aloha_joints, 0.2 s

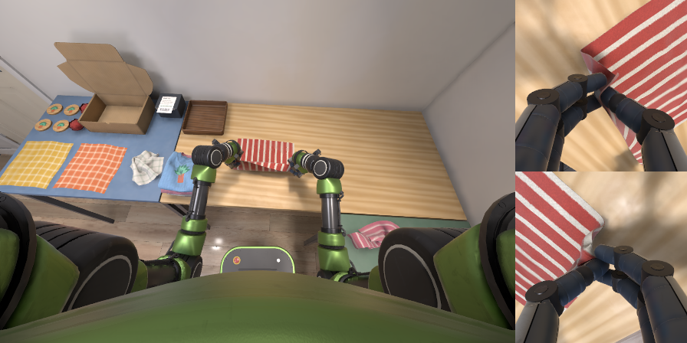R joints 1 -11 119 33 -64 136, 487 -158 79, 23 10 -97, -74 -62 -24, 0, tips 0 -1 142, 12 3 146, -12 -1 144. L joints -10 -4 116 25 -63 147, 518 91 97, 22 -11 -97, 73 -64 23, 0, tips 0 2 145, 12 -3 146, -12 -3 147. Torso joints 643. Base. Head 0 63. Camera 96 0 829, 45 0 -89, 0 -100 0
[-0.179, -0.075, 2.021, 0.430, -1.108, 2.562, 0.00, 0.000, 0.002, 0.145, 0.012, -0.003, 0.146, -0.012, -0.003, 0.147, 0.012, -0.195, 2.077, 0.571, -1.118, 2.370, 0.00, 0.000, -0.001, 0.142, 0.012, 0.003, 0.146, -0.012, -0.001, 0.144, 0.643, 0.000, 0.000, 0.000, 0.001, 1.099]

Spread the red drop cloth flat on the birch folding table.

[-0.161, 0.028, 1.925, 0.440, -1.159, 2.571, 0.00, 0.000, -0.027, 0.126, 0.012, 0.019, 0.133, -0.012, 0.021, 0.133, 0.004, -0.113, 2.022, 0.539, -1.180, 2.432, 0.00, 0.000, 0.021, 0.128, 0.012, -0.020, 0.133, -0.012, -0.019, 0.133, 0.643, 0.000, 0.000, 0.000, 0.001, 1.099]
